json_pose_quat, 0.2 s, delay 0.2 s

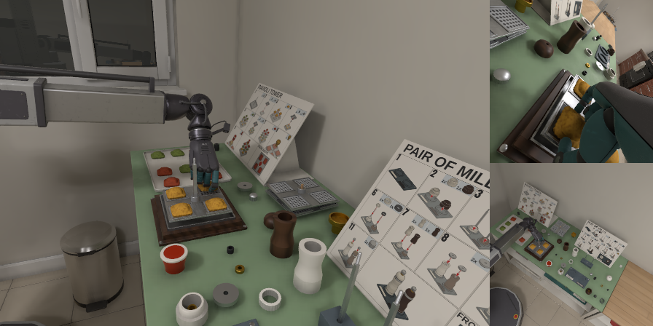R 741 186 47, -8 2 -100, 29 -95 -4, 19, tips 17 20 107, 17 76 105, 7 32 70, -8 28 64, -17 31 57. Base. Camera 791 -561 452, 6 92 -40, 100 -5 4
{"arm": {"position": [0.741, 0.186, 0.047], "rotation": [0.016, -0.988, -0.149, 0.036], "gripper": 0.019, "thumb": [0.017, 0.020, 0.107], "index": [0.017, 0.076, 0.105], "middle": [0.007, 0.032, 0.070], "ring": [-0.008, 0.028, 0.064], "little": [-0.017, 0.031, 0.057]}, "base": [0.000, 0.000, 0.000]}

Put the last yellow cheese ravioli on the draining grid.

{"arm": {"position": [0.740, 0.186, 0.046], "gripper": 0.021, "thumb": [0.017, 0.019, 0.107], "index": [0.017, 0.077, 0.105], "ring": [-0.008, 0.029, 0.065]}}
